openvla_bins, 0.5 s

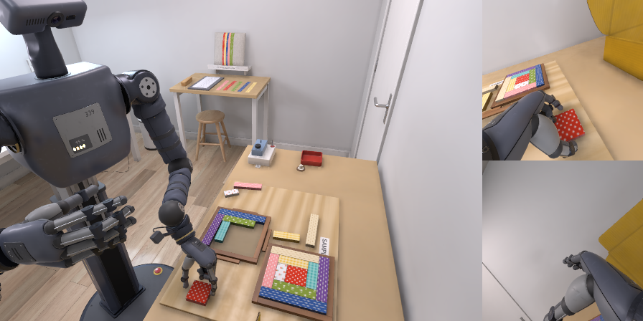R -208 57 425, 65 -46 61, 71 10 -69, 96, tips 15 -12 123, 21 106 124, 4 106 125, -13 107 122, -28 104 102. L -117 356 785, -8 98 17, -96 -12 27, 44, tips 15 -6 124, 15 -88 126, 7 -43 74, -10 -41 66, -21 -40 59. Base. Camera 751, -3 -85 -53

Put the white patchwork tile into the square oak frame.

128 128 128 128 128 128 255 128 128 128 128 128 128 128 128 128 128 128 128 128 128 128 128 134 132 128 128 128 97 128 126 128 128 129 128 128 128 128 128 128 128 128 128 128 128 128 128
